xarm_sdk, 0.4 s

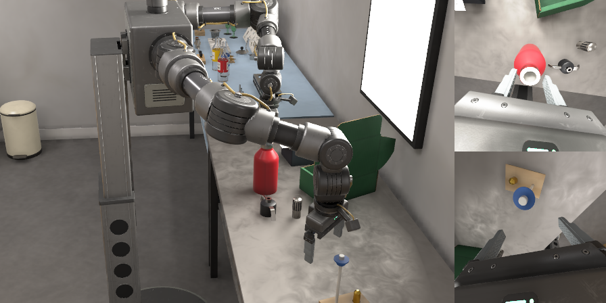R 378 -673 200, 7 18 -98, -82 -55 -16, 110. L 410 -41 203, 0 0 -100, -15 -99 0, 54. Base. Camera -110 -1783 1026, 19 88 -43, 98 -21 1
right.set_servo_cartesian([378.1, -672.5, 199.6, -170.8, 6.3, -55.2])
right.set_gripper_position(850)
left.set_servo_cartesian([409.8, -40.9, 203.2, 179.9, 0.2, -8.4])
left.set_gripper_position(419)
base.move(0.0, 0.0, 0.0)

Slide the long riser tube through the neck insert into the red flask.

right.set_servo_cartesian([398.0, -698.7, 208.8, -175.8, 1.4, -34.1])
left.set_servo_cartesian([409.5, -40.4, 203.1, 179.8, 0.1, -8.4])
base.move(-0.1, 0.0, 0.0)
